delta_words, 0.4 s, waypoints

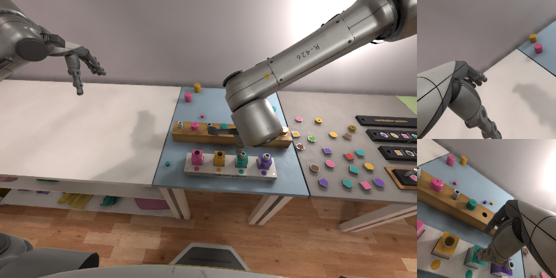R 102 429 331, 0 100 0, 22 0 98, 22, tips 14 24 134, 17 77 136, 7 47 76, -11 43 70. L -396 303 508, 0 100 0, -7 0 -100, 104, tips 9 10 133, 25 -112 135, 6 -113 135, -11 -113 131. Base. Camera 537, 0 77 64, 100 0 0

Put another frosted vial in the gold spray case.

R left 58 up 2 away 73 ccw 5 close 1t500500500i500500500m500500503r500500501 L left 1 down 1 away 1 B500500500
